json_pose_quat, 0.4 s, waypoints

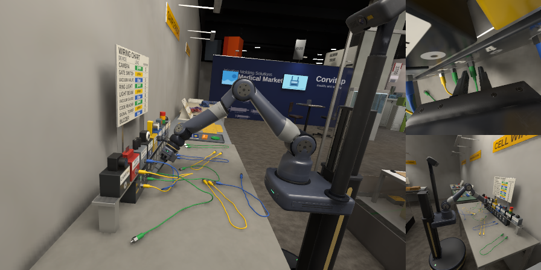R 713 43 52, 48 37 -80, -1 -90 -43, 24. Base. Camera 529 899 474, -2 -97 -26, -100 0 9
{"arm": {"position": [0.713, 0.043, 0.052], "rotation": [0.211, -0.946, 0.059, -0.240], "gripper": 0.024}, "base": [0.000, 0.000, 0.000]}

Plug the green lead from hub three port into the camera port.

{"arm": {"position": [0.685, 0.035, 0.106], "rotation": [0.208, -0.949, 0.038, -0.236]}}
